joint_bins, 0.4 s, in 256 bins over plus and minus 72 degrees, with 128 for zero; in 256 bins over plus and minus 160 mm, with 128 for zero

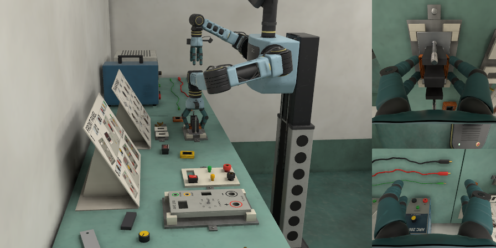R joints -63 77 89 119 97 -115 -73, 313 -456 266, 0 0 -100, 0 100 0, 112, tips 19 -66 131, 19 66 131, -19 66 131, -19 -66 131. L joints 79 21 -98 106 -103 81 86, 375 7 47, 0 0 -100, 100 -2 0, 53, tips 19 34 130, 19 -34 131, -19 -34 131, -19 35 131. Torso joints 734. Base. Camera 608 1778 635, -10 -94 -31, -99 11 1

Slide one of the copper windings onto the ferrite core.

128 128 128 128 128 128 128 255 128 128 128 128 128 128 128 128 128 128 128 128 128 128 128 128 128 128 128 115 128 136 129 128 114 130 128 115 130 128 142 130 128 128 128 128
